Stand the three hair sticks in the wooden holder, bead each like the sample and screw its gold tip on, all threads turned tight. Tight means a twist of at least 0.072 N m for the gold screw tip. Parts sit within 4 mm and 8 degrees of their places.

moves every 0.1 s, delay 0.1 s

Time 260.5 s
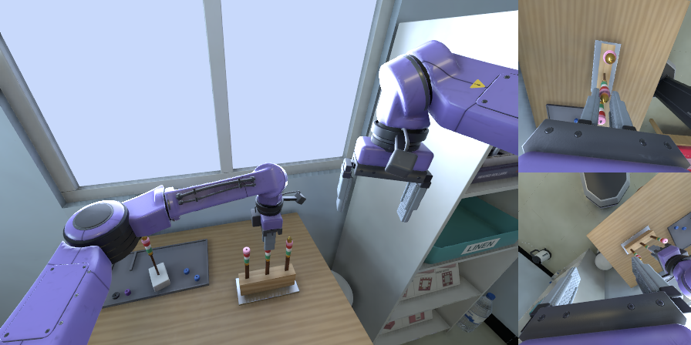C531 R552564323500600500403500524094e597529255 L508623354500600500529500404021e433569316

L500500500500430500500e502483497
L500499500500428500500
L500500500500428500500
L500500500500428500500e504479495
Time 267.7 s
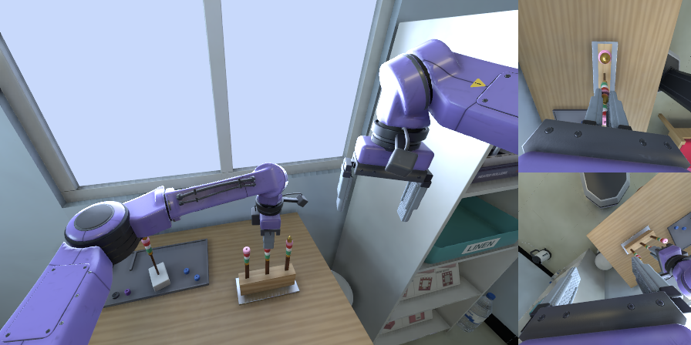C531 R552564323500600500403500524094e597529255 L508622355500600500503500400013e433571316

L500500500500500500500
L500500500500499500510
L500500500500497500509
L500500499500484500500
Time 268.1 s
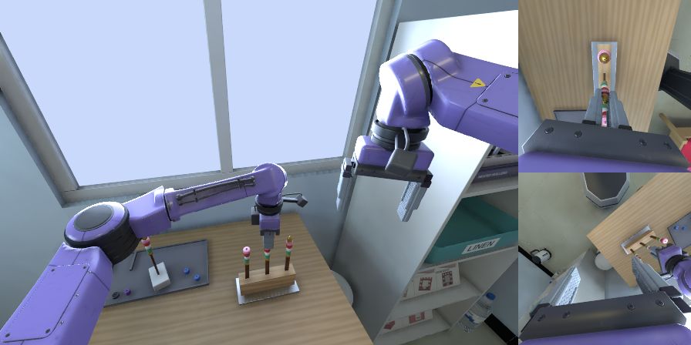C531 R552564323500600500403500524094e597529255 L508622355500600500503500400022e433571316

L500500499500463500500e500492499
L500499499500444500500
L500499500500432500500
L500499500500428500500e502481497
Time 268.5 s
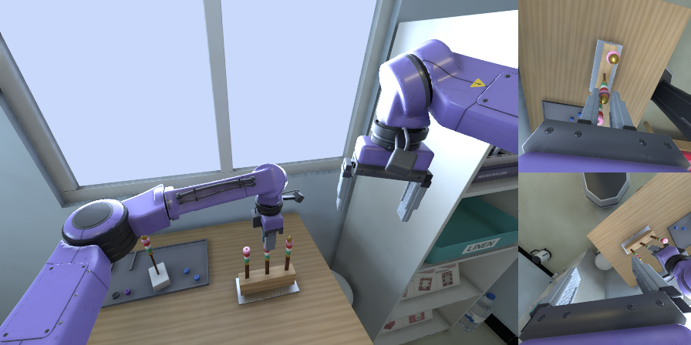C531 R552564323500600500403500524094e597529255 L508622354500600500541500409022e433567316

L500499500500426500500
L500500500500426500500
L500500500500426500500e503480495
L500500500500426500500
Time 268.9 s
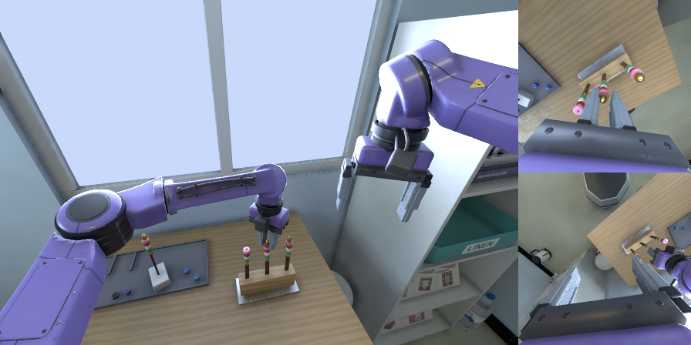C531 R552564323500600500403500524094e597529255 L508623354500600500597500476022e434561315

L500499500500426500500
L500499500499426500500e506480494
L500499500500426500500
L500500500500425500500
